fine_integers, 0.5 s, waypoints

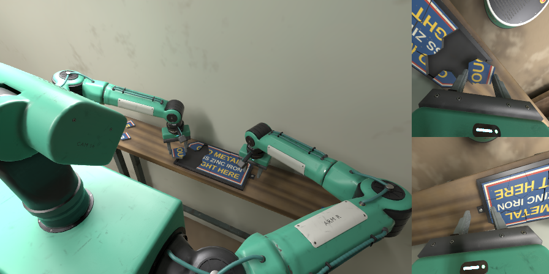R 585 -199 54, 8 -1 -100, 10 100 0, 48. L 562 130 51, -1 0 -100, -61 79 1, 58. Base. Camera -25 -283 780, 67 32 -68, 43 -90 0
58537,-19939,5353,1471,30559,-60,4768,56244,13027,5060,10060,-29719,-78,5753,0,0,0

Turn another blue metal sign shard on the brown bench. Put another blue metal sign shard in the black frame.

57808,-34629,5255,12225,28168,-420,4768,56089,7068,4998,19995,-24176,24,5165,1,-5,-1
